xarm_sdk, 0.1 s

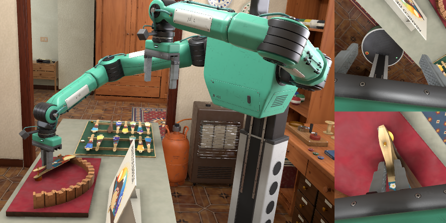R 690 -414 68, 2 1 -100, 31 -95 0, 15. L 498 -8 460, 0 0 -100, 0 -100 0, 110. Base. Camera 1213 806 672, -65 -70 -27, -74 66 7
right.set_servo_cartesian([690.1, -413.9, 68.2, -179.8, -1.0, 17.8])
right.set_gripper_position(113)
left.set_servo_cartesian([498.0, -8.1, 460.4, 180.0, 0.0, 0.0])
left.set_gripper_position(850)
base.move(0.0, 0.0, 0.0)

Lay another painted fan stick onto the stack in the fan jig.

right.set_servo_cartesian([690.3, -414.8, 55.3, -179.8, -1.0, 17.8])
right.set_gripper_position(0)
left.set_servo_cartesian([498.3, -8.2, 460.3, 179.9, 0.0, 0.0])
